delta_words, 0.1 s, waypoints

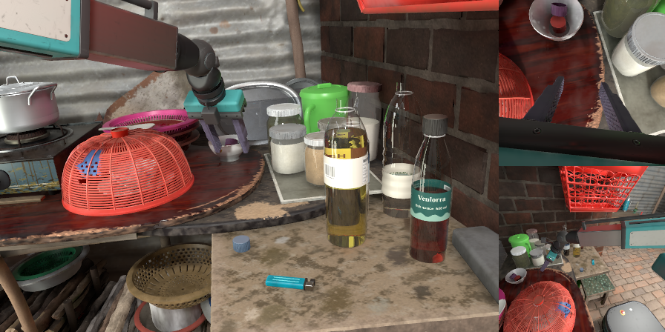R -70 300 1014, 15 85 50, 95 1 -31, 62. Camera 1067, -3 33 94, 100 9 0

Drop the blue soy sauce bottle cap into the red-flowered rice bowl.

R right 6 down 11 near 75 tipnear 2 cw 3 tipleft 1
